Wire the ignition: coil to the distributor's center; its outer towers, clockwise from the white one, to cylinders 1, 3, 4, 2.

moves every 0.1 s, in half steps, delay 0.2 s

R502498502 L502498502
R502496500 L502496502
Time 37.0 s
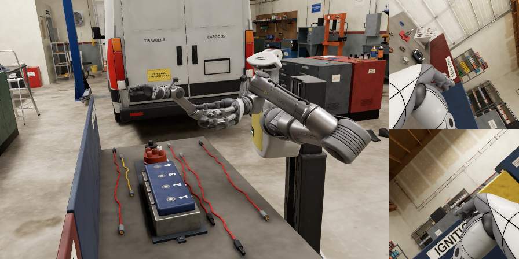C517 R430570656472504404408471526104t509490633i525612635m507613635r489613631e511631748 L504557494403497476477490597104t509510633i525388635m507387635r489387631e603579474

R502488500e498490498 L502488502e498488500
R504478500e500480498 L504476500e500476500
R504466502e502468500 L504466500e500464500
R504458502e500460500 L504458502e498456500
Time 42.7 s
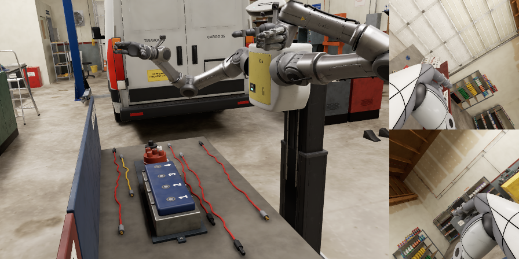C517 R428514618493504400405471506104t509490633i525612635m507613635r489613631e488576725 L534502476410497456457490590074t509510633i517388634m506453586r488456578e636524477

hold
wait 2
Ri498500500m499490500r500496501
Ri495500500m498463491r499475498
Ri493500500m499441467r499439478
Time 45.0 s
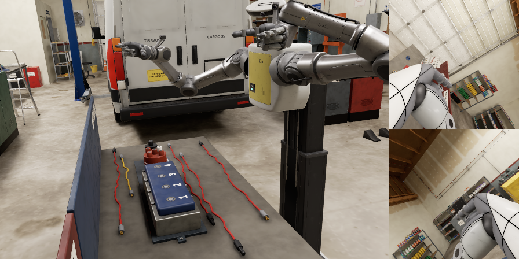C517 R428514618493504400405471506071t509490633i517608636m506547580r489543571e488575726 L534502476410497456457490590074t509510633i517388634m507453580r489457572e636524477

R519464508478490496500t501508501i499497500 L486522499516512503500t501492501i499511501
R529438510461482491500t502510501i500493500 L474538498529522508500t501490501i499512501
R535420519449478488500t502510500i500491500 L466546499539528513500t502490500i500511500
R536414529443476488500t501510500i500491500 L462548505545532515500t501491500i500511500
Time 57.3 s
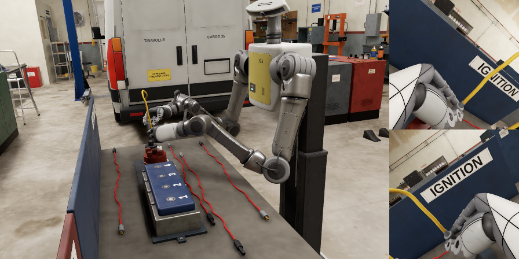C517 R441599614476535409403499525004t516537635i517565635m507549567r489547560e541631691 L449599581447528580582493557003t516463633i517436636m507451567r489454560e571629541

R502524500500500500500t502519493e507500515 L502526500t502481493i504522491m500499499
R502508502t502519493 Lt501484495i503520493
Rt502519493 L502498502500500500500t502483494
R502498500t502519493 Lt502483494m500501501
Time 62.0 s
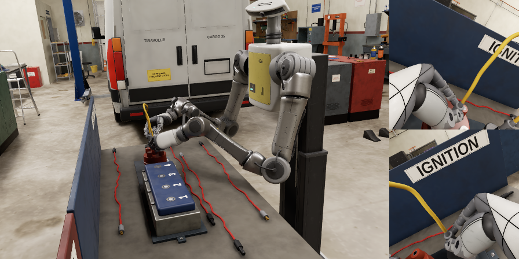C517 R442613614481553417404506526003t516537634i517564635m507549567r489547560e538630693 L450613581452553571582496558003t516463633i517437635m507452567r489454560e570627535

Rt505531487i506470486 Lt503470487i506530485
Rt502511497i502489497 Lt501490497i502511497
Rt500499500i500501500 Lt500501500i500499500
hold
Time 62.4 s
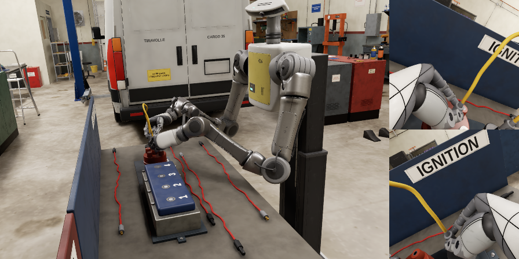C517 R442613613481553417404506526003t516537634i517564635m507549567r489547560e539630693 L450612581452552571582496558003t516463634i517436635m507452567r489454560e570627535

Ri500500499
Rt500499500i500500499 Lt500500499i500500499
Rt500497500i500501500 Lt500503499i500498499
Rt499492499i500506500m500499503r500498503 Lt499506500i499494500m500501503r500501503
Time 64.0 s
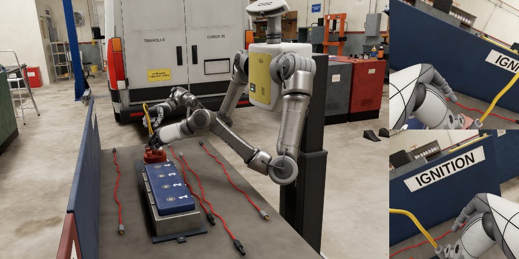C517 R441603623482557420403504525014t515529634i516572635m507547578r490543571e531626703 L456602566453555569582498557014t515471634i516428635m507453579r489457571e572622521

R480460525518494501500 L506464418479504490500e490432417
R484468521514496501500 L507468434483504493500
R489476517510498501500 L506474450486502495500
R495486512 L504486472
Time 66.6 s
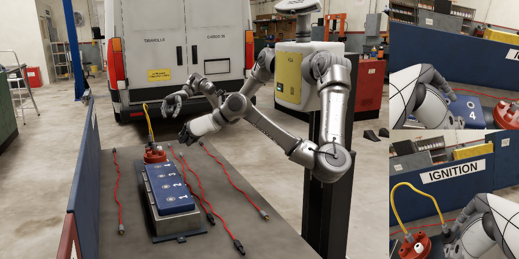C517 R468593624485571431402500520014t515529634i516572635m507547580r490543571e548614704 L491592533461571559584501554018t515473634i516425635m507453580r489457571e604603489

B454523500
B463518500
B474513500
B485508500
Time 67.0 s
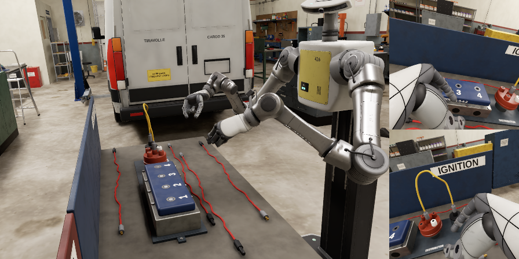C517 R493592619485571431402500521014t515529634i516572635m507547580r490543571e572614699 L515592527461571559584501554018t515473634i516425635m507453580r489457571e628603484

hold
hold
hold
hold
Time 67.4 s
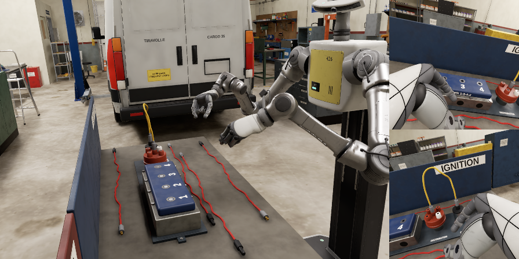C517 R501592617485571431402500521014t515529634i516572635m507547580r490543571e580614697 L523592525461571559584501554018t515474634i516425635m507453580r489457571e636603483

hold
hold
hold
hold
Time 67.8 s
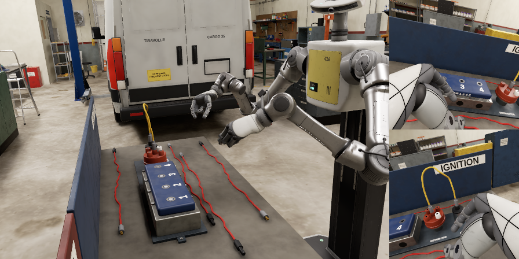C517 R500593618485571431402500521014t515529634i516572635m507547580r490543571e580614697 L523592526461571559584501554018t515474634i516425635m507453580r489457571e636603483

hold
hold
R494510506510498501500 L502508480490502497500
R485522509520494502500 L501518458483504493500
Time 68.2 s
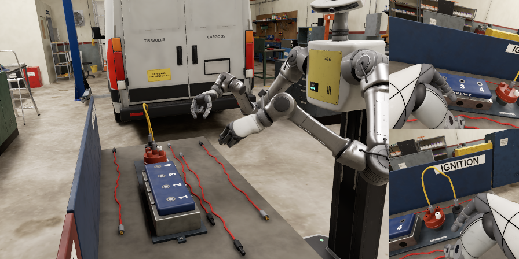C517 R500593618485571431402500521014t515529634i516572635m507547580r490543571e580614697 L523592526461571559584501554018t515474634i516425635m507453580r489457571e636603483

R477528508528492500500 L498524442475504488500
R475528508534492501500 L497526436469506486500
R477528508536490501500 L499526436467506485500
R479526510536490501500 L499528436467506485500
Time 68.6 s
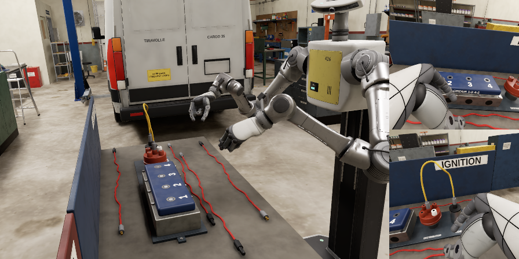C517 R497597619487579440401497517014t515529634i516572635m507547580r490543571e577611699 L523596518466579551585503552018t515474634i516425635m507453580r489457571e637598478

R479526510536490501500 L499526436467506485500
R479526508536490501500 L499526436465506485500
R477526508536490501500 L499526436465506485500
R477526508536490501500 L499528434467506485500
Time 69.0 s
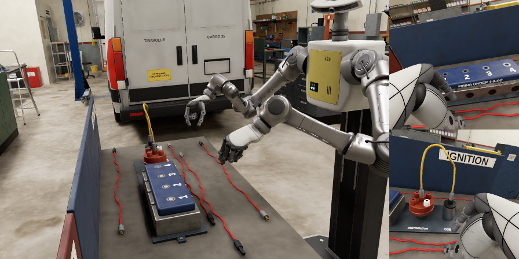C517 R492604622490592462401493508014t515529634i516572635m507547580r490543571e569605700 L522603503478592532588505547018t515474634i516425635m507453580r489457571e636590472

R477526508536490501500 L499526434467506485500
R479526508536490503500 L499524434465506485500
R479526508536490503500 L499524436465508485500
R479526508536490501500 L499526436467508485500
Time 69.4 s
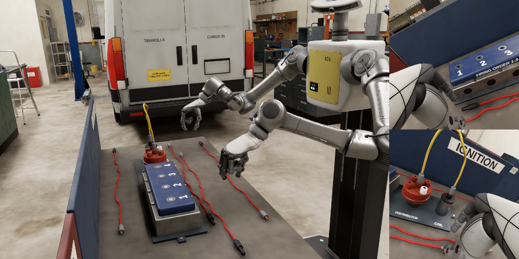C517 R487610624492599486400492499014t515529634i516572635m507547580r490543571e562599699 L522609488489599510591506541018t515474634i516425635m507453580r489457571e634583469

R479526508536490501500e469472482 L497524438467506487500
R479526506536490501500e469472482 L499524440467506487500
R479526508536490501500 L498524442465506485500
R481524507536490501500 L500524444465506485500
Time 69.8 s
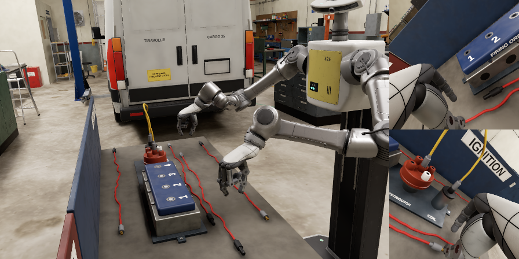C517 R482616627491599513401493490014t515529634i516572635m507547580r490543571e557593696 L522615473500599486594505535018t515474634i516425635m507453580r489457571e632579467

R484526505536490503500 L500524450467506485500
R486528505536490503500 L499528456467506485500
R490530505532490500500 L501534466469506488500e479502510
R494534504528492500500 L500540478473506490500
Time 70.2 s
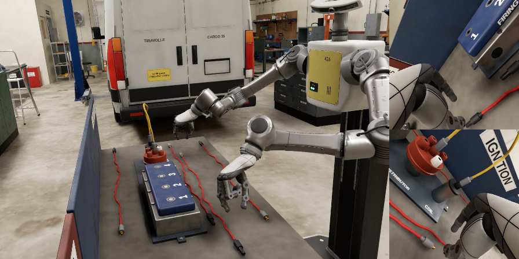C517 R477622629489592538402496481014t515529634i516572635m507547580r490543571e552589691 L522620460509592462595503530018t515474634i516425635m507453580r489457571e628577467

R498538502518494501500 L501542490482504495500
R502538502508498501500 L502542498492502497500
R502524502 L502526502
hold
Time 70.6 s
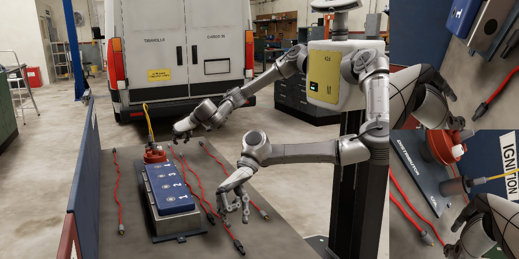C517 R475629630485582555403500475014t515529634i516572635m507547580r490543571e550589687 L521629453514583445597500526018t515474634i516425635m507453580r489457571e626579470

hold
hold
hold
hold
R502498504 L502496502
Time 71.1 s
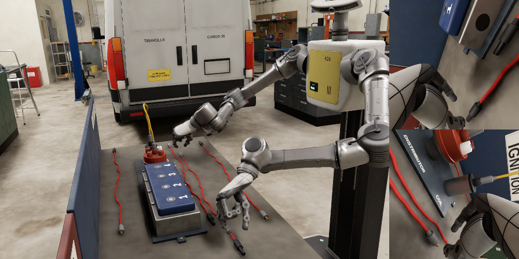C517 R475632630486582555403500475014t515529634i516572635m507547580r490543571e551590686 L521632453514582445597500525018t515474634i516425635m507453580r489457571e625581471

hold
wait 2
R502522502 L502520502
R500544502502502500500 L504544500
R500550502 L504552500
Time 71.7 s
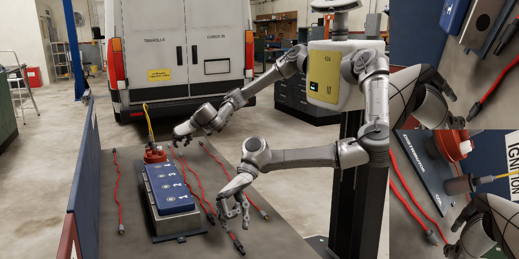C517 R475632630486582555403500475014t515529634i516572635m507547580r490543571e551590686 L521632454514582445597500525018t515474634i516425635m507453580r489457571e625581470

R500542500 L502542500498500500500
R504532500e502508494 L502530502
R504524502 L504520502
L504510502
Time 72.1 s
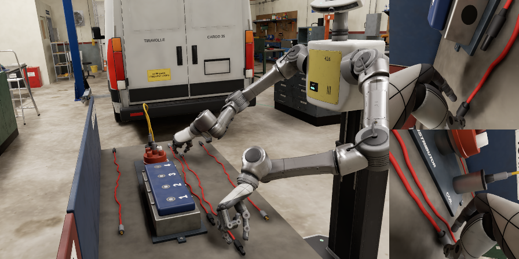C517 R475640630486581556403500476014t515529634i516572635m507547580r490543571e553594684 L522641453515582445597500526018t515474634i516425635m507453580r489457571e625585473

R502504502
hold
Rt500501500 L500500502t500497500i500502500
Rt500504500i500496500 Lt501494500i500505500
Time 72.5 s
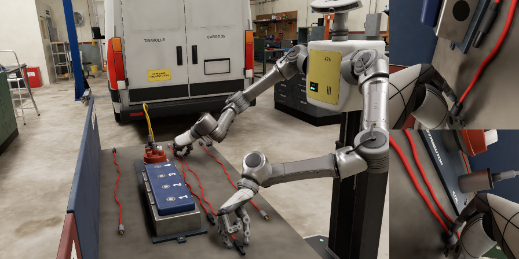C517 R475644630486581556403500476014t515529634i516572635m507547580r490543571e553594684 L522644453515582444597500526018t515474634i516425635m507453580r489457571e625587474

hold
Rt501504500 Lt501494500i501506500
Rt501504500i501495500 Lt501495500i501506500
Ri501495500 Lt501494500i501506500
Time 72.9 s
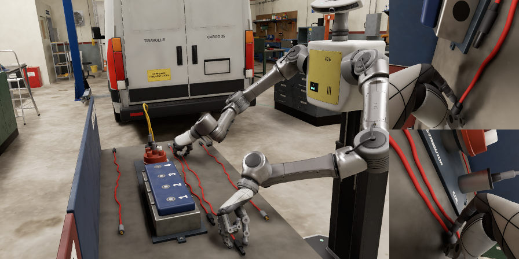C517 R475644630486581556403500476011t515532634i516571635m507547580r490543571e553594684 L522644453515582444597500526014t515471635i516428636m507453580r489457571e625587474

Rt501504500i501495500 Lt501494500i501506500
Rt501504500i501493500 Lt501494500i501507500
Rt501504500i501493499 Lt501493499i501507499
Rt500501500i501496499 Lt501491497i501510497
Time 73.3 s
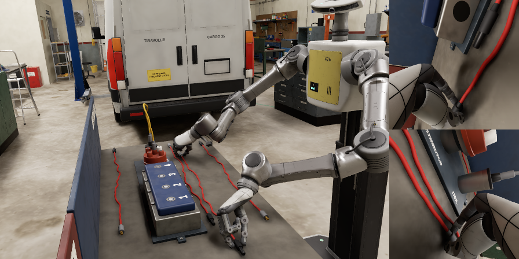C517 R475644630486581556403500476006t516535634i516569636m507547580r490543571e553594684 L522644453514582444597500526007t516466635i517433636m507453580r489457571e625587474

Rt501515495i503482494m500500498r500500499 Lt503476491i505525490m500500497r500499498
Rt503530487i506468485m500500496r500500497 Lt505462482i508536481r500500497
R502500502t505540479i509459477 L502500504t506458479i507540477m500500496r500500497
R502484502t505538480m500500497r500500497 L504488504t506459479i504540476m500500497r500500497
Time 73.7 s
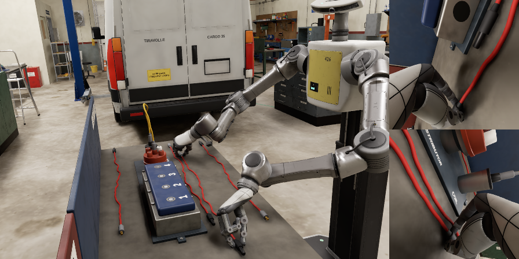C517 R475644630486581556403500476005t516536635i516567636m507547580r490543571e553594684 L522644453514582444597500526004t516465635i517435636m507453580r489457571e625587474

R502464498498500500500t505539480m500500497r500500497 L502464502502500500500t506459479m500500497r500500497e497480490
R505448486490504503500t504535482i508462480m500500497r500500497 L503448518508496505500t505465484i507534483m500500497r500500497e499478488
R508446471480508504500t503528488i506469486m500500497r500500497 L503444536515492511500t503473489i505527488m500500497r500500497e503486492
R507452462474512504500t501520492i504476491m500500497r500501497 L504450546521488518500t502480493i503520493m500500497r500499497
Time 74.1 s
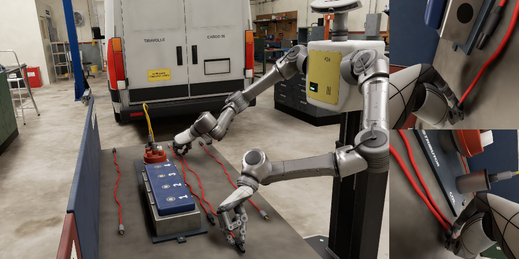C517 R475641630486582556403500476001t517539634i517566636m507548576r490543567e552593685 L522641453514582444597500526002t516463634i517436636m507453575r489456567e626585473

R503456462469514506500t501517494i503479493m500500497r500501497 L504456546524486522500t502479492m500500497r500499497
R503462464467514506500t502518493i504479492m500500497r500501497 L505464542526486522500t503475491i505525490m500500497r500499497
R502464468465514507500t502519493m500500497 L501466538527486520500t503472489i506530487m500500497r500499498
R502464472465512507500t502519493m500500497r499501499 L497466534527486520500t502480493i504523491m500499497r500499498
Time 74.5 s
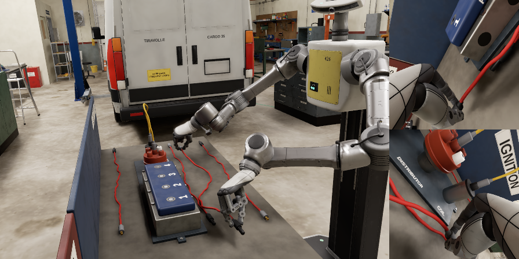C517 R476633623487589544402494482002t517538634i517566636m507548572r490544563e552593683 L522632461509589455595506532003t516463634i517435636m507453572r489456563e628584471

R502464474465514507500t502519493m500501497r499502499 L494466532526486522500t502480493i504522491r500498499
R502462476465514507500t502520493 L490466529526486522500t502480493m500499499
R502464476467514506500t502520493e504508494 L486468525526486522500t502480493
R502464478467514506500t502520493i502481493 L480468521526486522500t502479493i504521492
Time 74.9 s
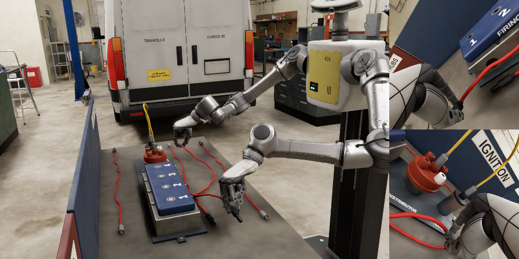C517 R476624614485597519401486496003t516537634i518565636m507548568r489546561e554596681 L521625470497597476588514545003t516463635i517435636m507452568r489454560e631587472

R502462480467514508500t502520493 L476466520526486522500t502479493e491512511
R501462482465514507500t502520493 L475466518526486522500t502479493e487512513
R499462482465514507500t502520493 L471464516524486522500t502479493e485514517
R499462484465514507500t502520493 L467466514524486522500t502479493e478516520
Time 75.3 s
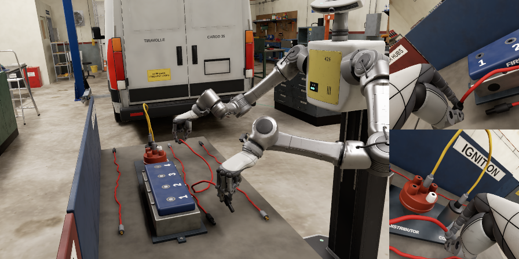C517 R476618609482598500402483509004t516537634i517565636m507549567r489547560e555598680 L517620474484598492581518555004t516463635i517435636m507452567r489453560e631590474

R497464486467514508500t502520493 L463464513526486524500t502479493
R495464486467512506500t502520493 L459464511526486524500t502479493
R495464486465512505500t502520493 L455464509526486522500t502479493
R493468485465514507500t502520493 L451466506526486522500t502479493
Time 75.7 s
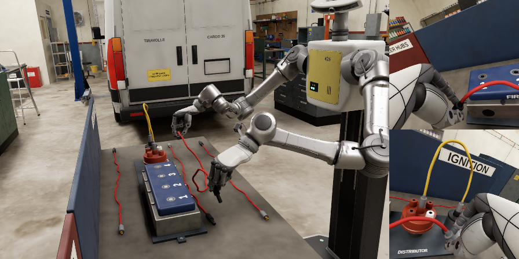C517 R475610604476595477404482523004t516537634i517565636m507549567r489547560e558602678 L509613478469595508572518567004t516463635i518435636m507452567r489453560e628593477

R489470485465514507500t502520493 L449466506526484522500t503479493
R485470487467514508500 L448468504524484522500t503475490i503525489
R481474489467514508500e508510479 L444470504524486524500t504471488i504529487
R475480488465514507500 L442476504526486524500t503475490i502525489
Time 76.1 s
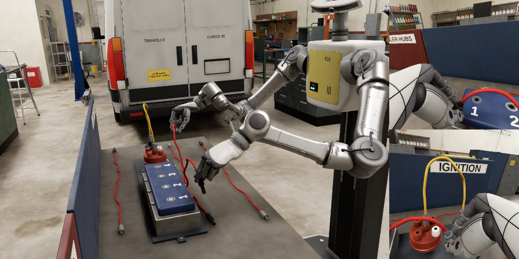C517 R472602599468584456409486538004t516537634i517565636m507549567r489547560e561606674 L497604480451584523561514578004t516463635i518435636m507452567r489453560e621596483

R469486488465514507500 L442478502526484524500t504471488i502529486
R457496487467514508500t503522492i504479492 L446488502524484522500t505468486i504532484e457506543
R449506484469514506500t504526490i505475490 L452500500522486522500t506464483i505536481
R451520486473510506500t504530487i505471487 L468518500519490517500t506460480i507539478
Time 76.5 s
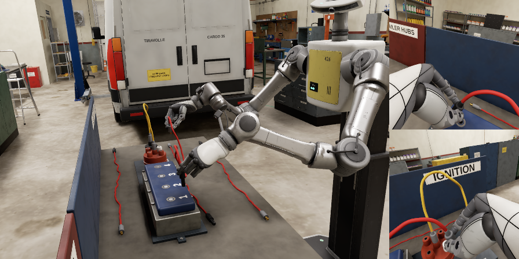C517 R466597596460570440413492550004t516537634i517565636m507549567r489547560e563608669 L484599480435569532550507586003t516463635i519436636m507452567r489453560e612598491

R459532491484508505500t504534485i506468484 L486532501513492511500t507459478i508540477
R478538496492504503500t505537482i507464481 L498538502t507459478
R494534500t506540479i508461478e506506496 L502538502t506466484i507534482
R502522502t505537482i507464481 L504522502t504474490i505528488m500499499r500499499
